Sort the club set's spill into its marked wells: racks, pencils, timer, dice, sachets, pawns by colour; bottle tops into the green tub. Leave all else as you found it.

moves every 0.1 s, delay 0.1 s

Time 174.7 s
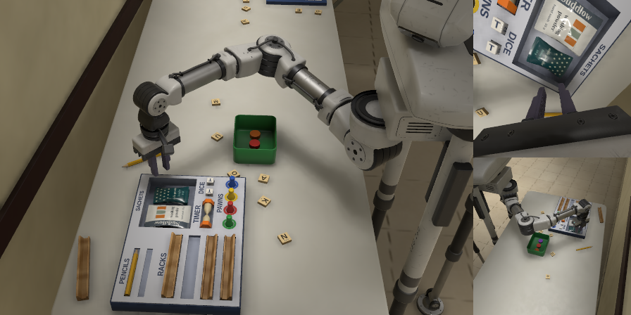C544 R454750498500600500422500437025e527697552

R494499510500520500500e501496500
R494500510500520500500e501495500
R494500509500519500500e500495499
R493500509500519500500
R493500509500520500500
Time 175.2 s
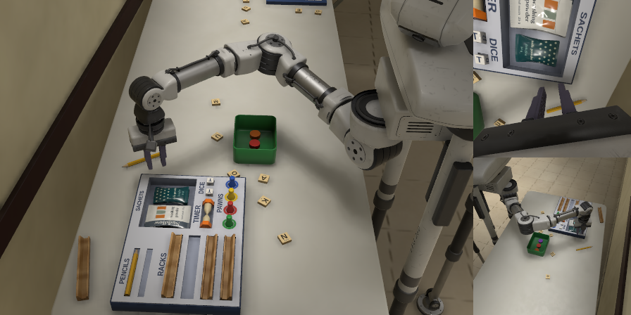C544 R451750503500600500405500468025e527695552

R494500509500520500500
R494501510500520500500
R494501510500520500500
R494501510500520500500e500496499
R494501509500520500500
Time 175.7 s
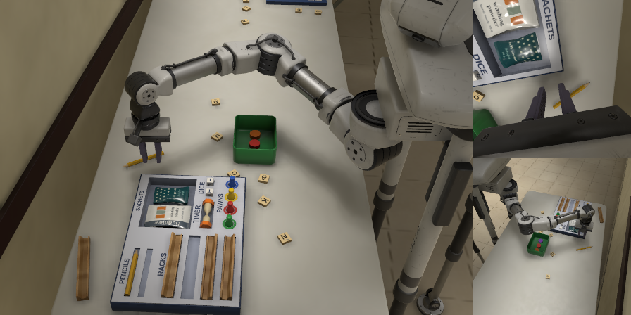C544 R447750508500600500400500503025e527696552

R494501510501520500500
R493501510500519500500
R493501510500519500500
R494501510500520500500
R494502510501520500500e500497499
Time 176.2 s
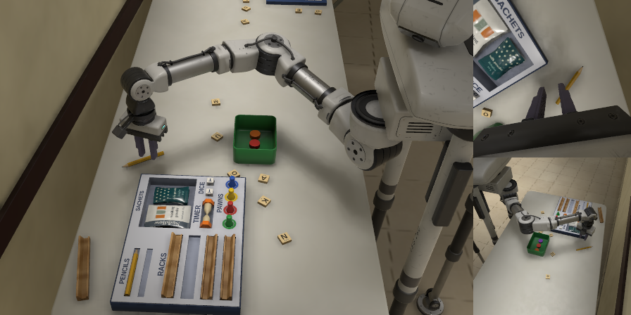C544 R444751513500600500407500537025e526695552

R494502510500520500500e500496499
R494502509500520501500
R494503509500520501500
R494504510500520500500
R494504510500520500500
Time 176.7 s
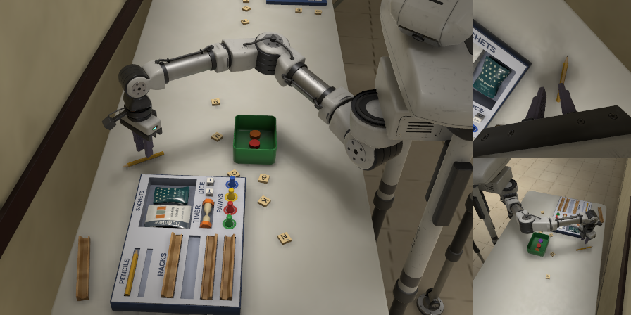C544 R441752517499600500426500567025e526694551

R495504509501520500500
R495506508501519500500e498499498
R495509508500514500500e498500498
R496511507500510500500
R497508504
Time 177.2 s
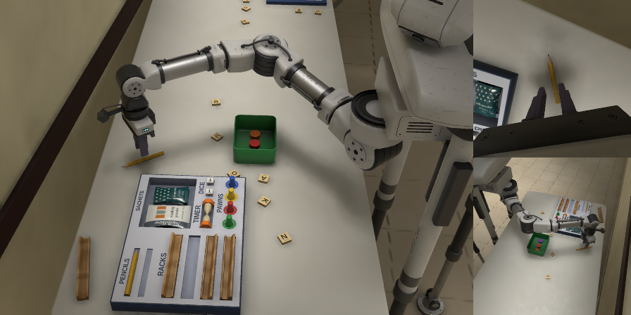C544 R438755522500600500450500586025e525695550

hold
hold
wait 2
R500508499
R500516499
R500519499
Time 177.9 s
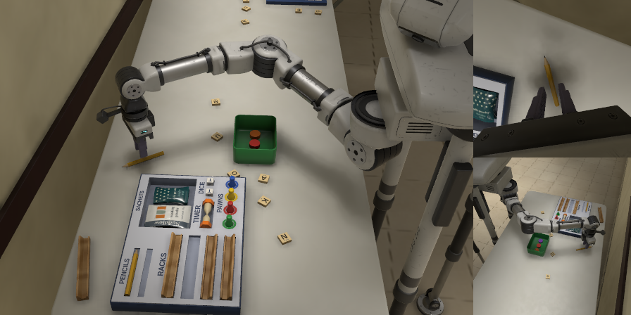C544 R438757522500600501452499588025e524697550

R500515500
R500510500
R500506500
hold
hold
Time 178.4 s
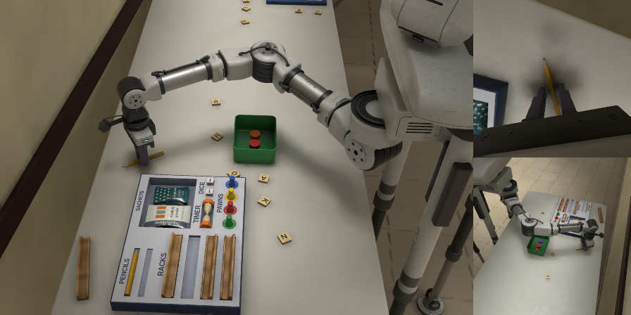C544 R438764522500600501452499588025e524700551

R500500500500500500475
hold
hold
hold
hold
hold
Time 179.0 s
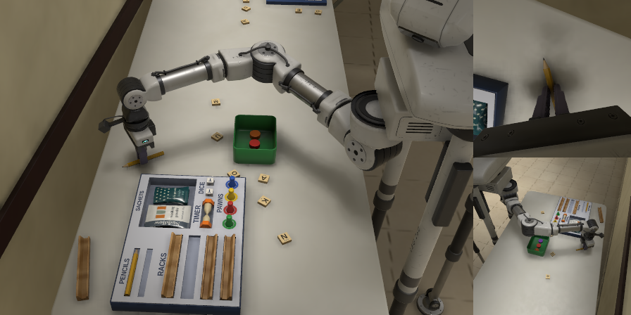C544 R438764522500600501452499588010e524700551

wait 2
R501486496500498500500
R502473488500496500500e500485497
R504468471500490500500e497481493
R506475455500485500500e492484489
R507484445500482500500e489490487
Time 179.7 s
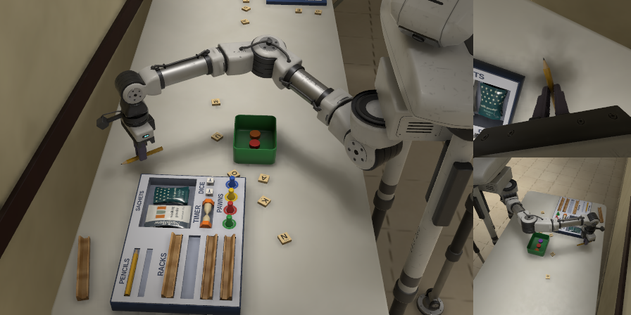C544 R439755514499600500444499583010e524696549

R508488442500482500500e486494485
R508492441499482499500e485495483
R508494441499482499500e483496480
R508496441500482500500e482497478
R508496441500482500500e481499476
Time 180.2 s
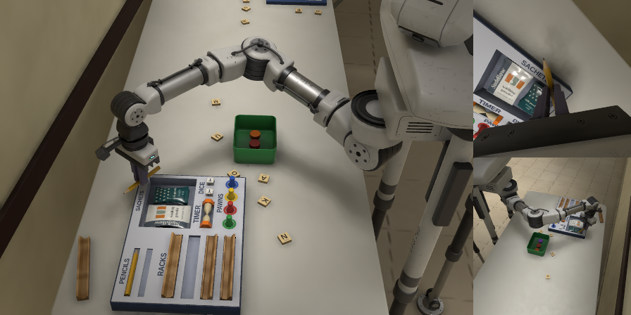C544 R443750485500600500421500561010e517692541

R508497441500482500500e480499473
R508498442500482500500e480500471
R508499442500482500500e480500468
R508499441499482500500e481502467
R508501441499482500500e481503464
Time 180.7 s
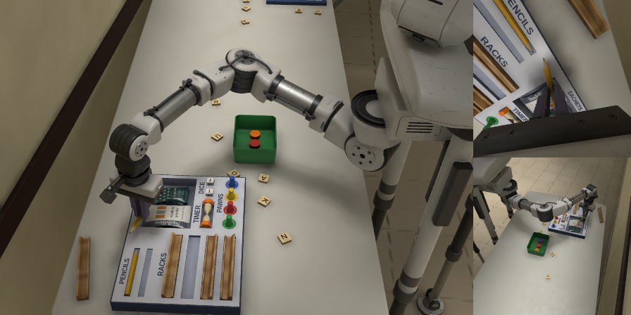C544 R448749455500600501406500533010e507691527

R508502442500482500500e482504462
R508504444500483500500e484504461
R507507448500486500500e487504463
R505512462499491500500
R503514477
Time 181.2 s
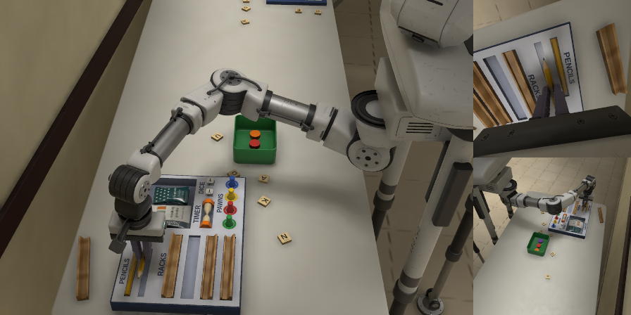C544 R452751427500600501400500505010e498693507

R501510491
hold
hold
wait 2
R500503499
R500504499
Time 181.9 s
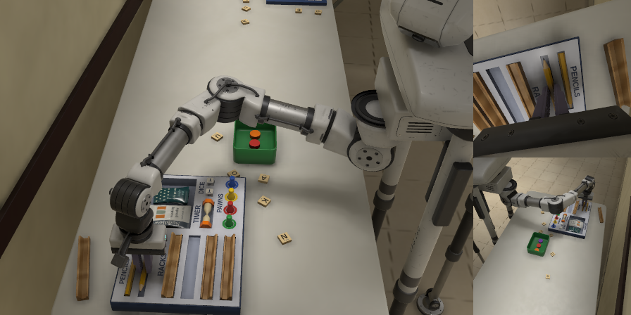C544 R453754423500600500400500504010e497695503

R500505499
R500504500
R500503500
R500503500
hold
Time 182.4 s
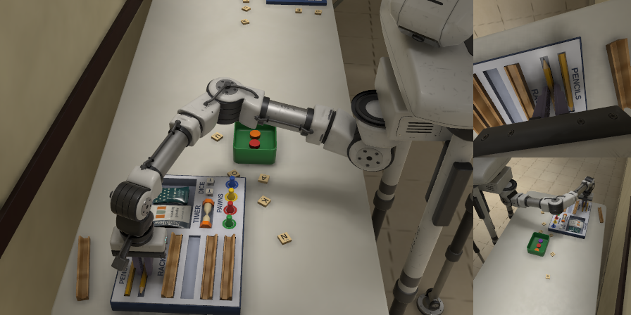C544 R453756423500600500400500504010e496697503

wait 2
R500499500500500500510
R500500500500500500507
hold
R500500500
hold
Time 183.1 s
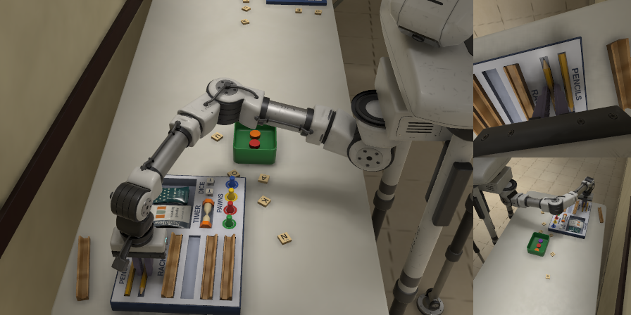C544 R453757423500600500400500504017e496697503

hold
hold
hold
R496487501500499500500
R488474502500498500522
R471473506500495500500e499490487
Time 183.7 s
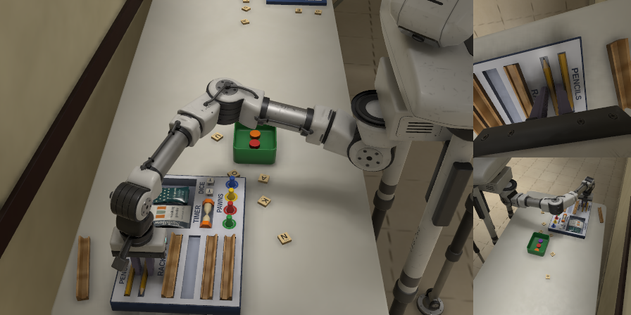C544 R452755423500600500400500503017e496696503

R455484510500492500500e497496480
R445496513501491500500e495504472
R444504513500491501500e493509467
R446512512500492501500
R451517511500492501500
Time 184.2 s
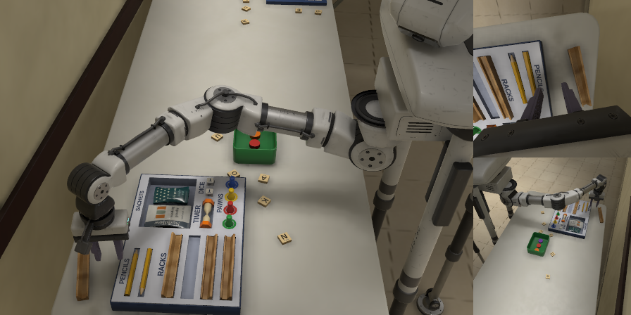C544 R431748428500600500400500491039e495696492

R465520508500494501500
R480519505
R491513503501499501500
hold
R499501500
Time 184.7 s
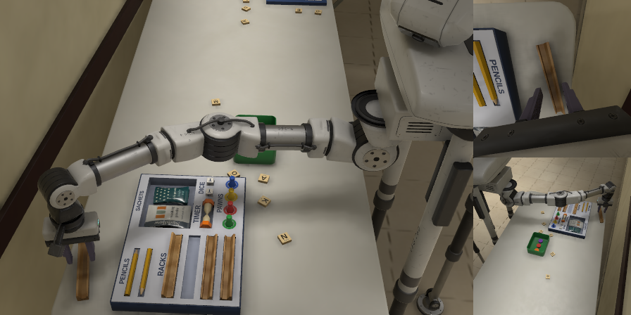C544 R416756431500600500402500483039e494703477

hold
hold
hold
R500507500
R500514500
R500516500
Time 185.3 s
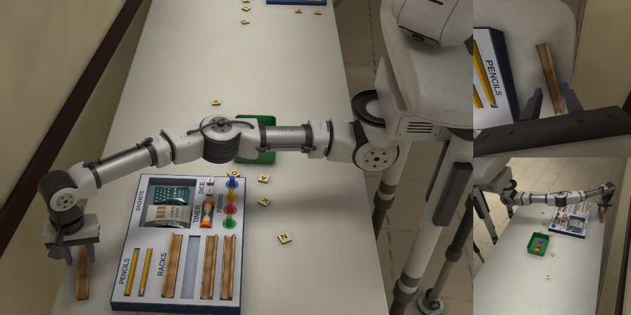C544 R415758431500600500402500482039e494703477

R499513501
R500508500
R500505500
hold
hold
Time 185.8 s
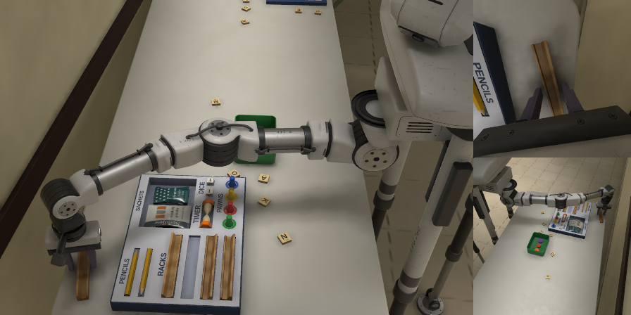C544 R415763431500600500402500482039e493706477

R500500500500500500461
hold
hold
hold
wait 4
R504486500
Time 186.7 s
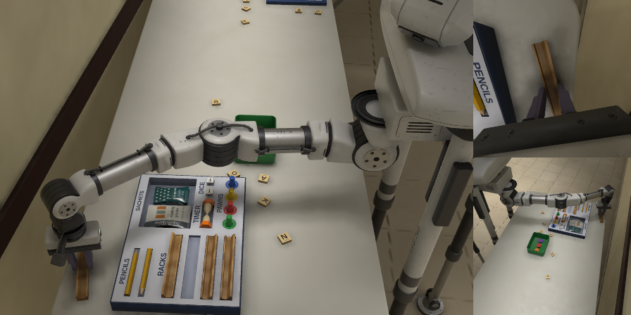C544 R415763431500600500402500482024e493706477

R511472499500502500500e501480514
R526466498499503500500
R541472497500505500500
R553481497500505499500
R558486497500506499500e509485545
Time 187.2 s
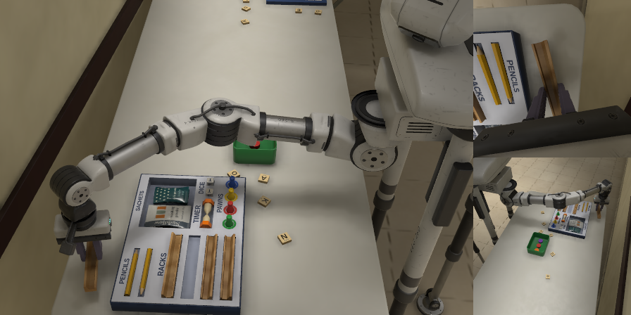C544 R425752431499600500401499486024e494698489

R560491497500506499500e510486539
R560494496500506499500e510488532
R560497495499505499500e510491528
R560499496499506499500e510491525
R559503496500506499500e508494519
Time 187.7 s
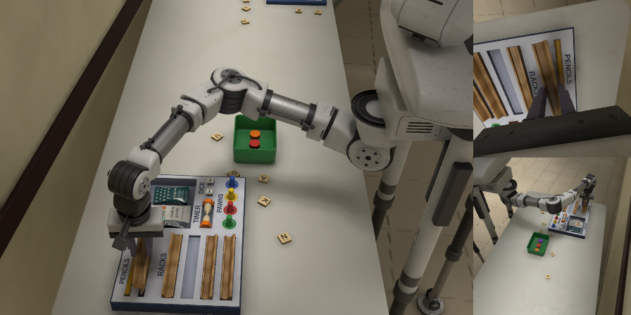C544 R454747429499600500400499496024e499692509

R554506496500505499500e506497514
R540512497500503499500e504501511
R525514498
R511511498
hold
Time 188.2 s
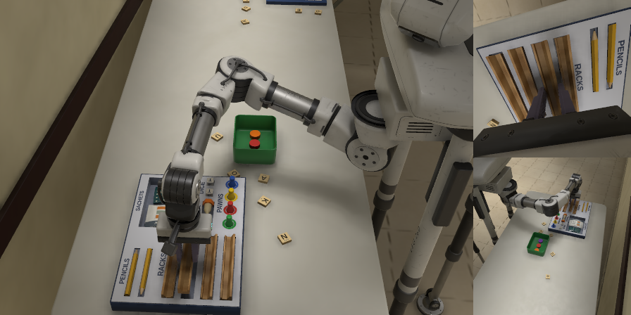C544 R477751428500600500400500503024e502690516

R500501499
R500500500
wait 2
R500502500
R499504500
R499505500
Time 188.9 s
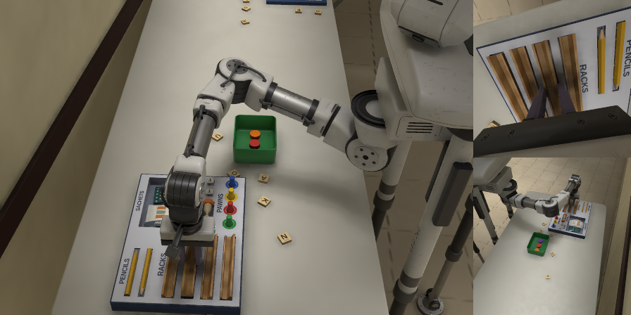C544 R478753428500600500400500503024e502691516

R500505500
R501506500
R500507500
R500505500
hold
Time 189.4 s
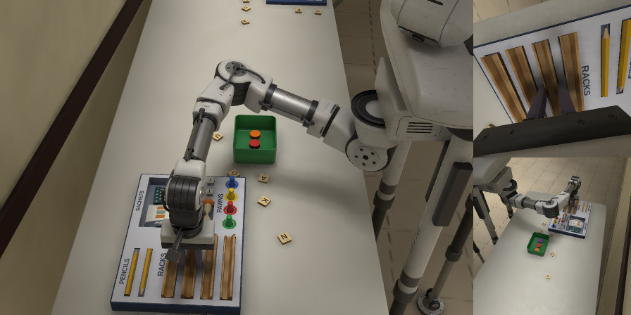C544 R478756428500600500400500503024e501693516

hold
hold
R500500500500500500510
R500500500500500500507
hold
hold
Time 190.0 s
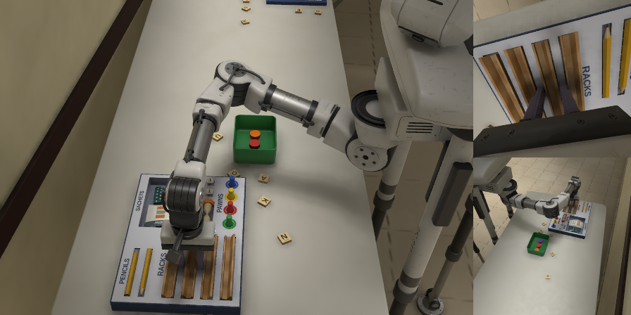C544 R478756428500600500400500503034e501693516

hold
hold
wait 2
R500493500
R500483500
R500470500e504483499
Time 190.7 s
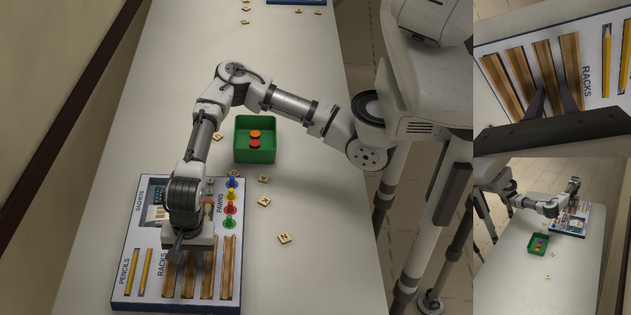C544 R478756428500600500400500503031e501693516

R501461500e506478499
R505455501e507477500
R510455503500501500539e508480503
R517460505e510480506
R521467507500500500500e511482508
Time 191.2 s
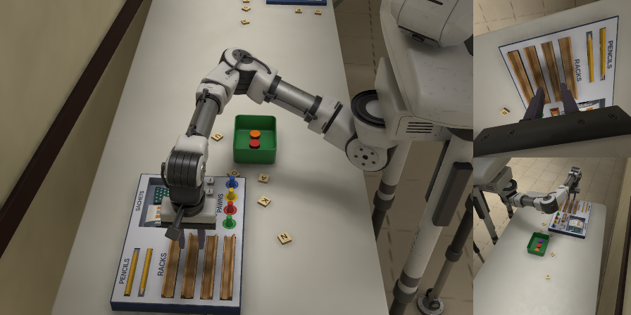C544 R480736428500600500400500504031e504683516

R520476507
R516485506
R510493503
hold
hold
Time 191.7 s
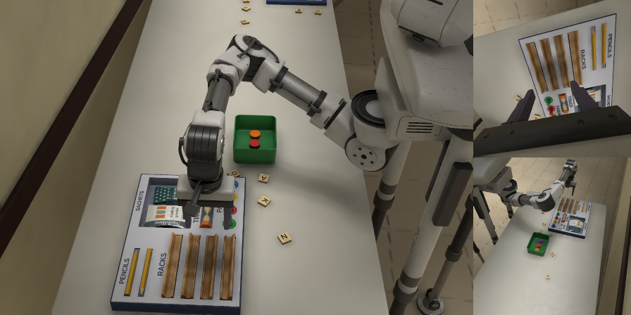C544 R489725431499600500400499504070e508677520

hold
hold
hold
hold
hold
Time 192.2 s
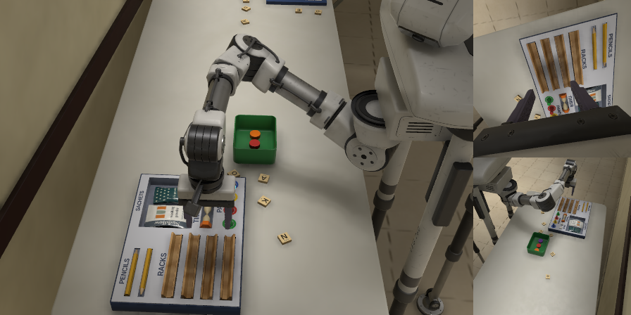C544 R489725431500600500400500504070e508677520

hold
hold
hold
hold
hold
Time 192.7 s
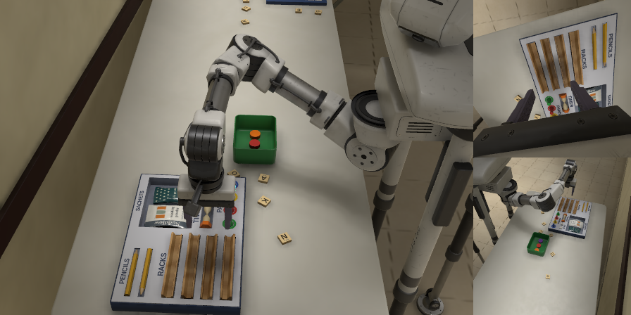C544 R489725431500600500400500504070e508677520

done
